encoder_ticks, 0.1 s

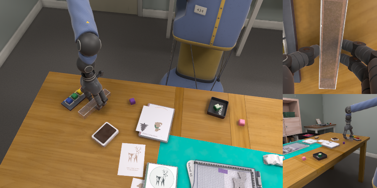R joints 121 49 -129 99 -74 17 65, 775 -428 32, -1 0 -100, 34 94 -1, 34, tips 0 -28 176, 15 28 178, -15 28 178. Torso joints 469. Camera 1414 15 1035, -59 -19 -78, -31 95 1
3428,2607,584,3171,1210,2244,2788,34,0,-28,176,15,28,178,-15,28,178,469

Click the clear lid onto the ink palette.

3447,2610,591,3169,1189,2257,2780,19,0,-6,168,15,11,173,-15,9,172,469
